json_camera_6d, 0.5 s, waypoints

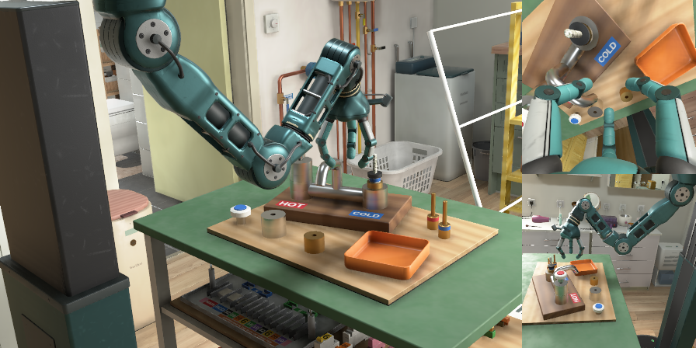R 192 -34 1443, 6 95 32, -28 32 -91, 58, tips 0 -37 152, 32 19 152, -33 19 152. Base. Camera 631, -6 -94 -32
{"arm": {"position": [0.192, -0.034, 1.443], "rotation": [0.958, 0.034, -0.285, -0.280, 0.319, -0.905], "gripper": 0.058, "thumb": [0.000, -0.037, 0.152], "index": [0.032, 0.019, 0.152], "middle": [-0.033, 0.019, 0.152]}, "base": [0.000, 0.000, 0.000]}

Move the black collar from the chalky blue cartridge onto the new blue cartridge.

{"arm": {"position": [0.258, -0.045, 1.508], "rotation": [0.974, 0.011, -0.227, -0.219, 0.326, -0.920], "gripper": 0.059, "thumb": [0.000, -0.037, 0.152], "index": [0.033, 0.019, 0.152], "middle": [-0.033, 0.019, 0.152]}, "base": [0.000, 0.000, 0.000]}
